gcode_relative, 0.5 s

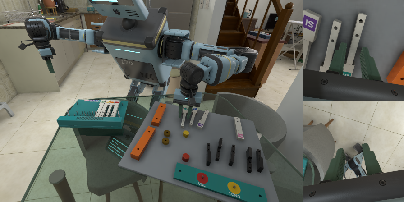R 419 -351 136, -1 0 -100, -47 -88 0, 32. L 362 398 34, -2 0 -100, 14 -99 0, 26. Base. Camera 940 481 479, -77 -33 -55, -41 91 2

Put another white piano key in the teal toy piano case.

T2 G91 G1 X-0.5 Y-0.4 Z-3.5 A0.1 B-0.5 C0.0 S8.2
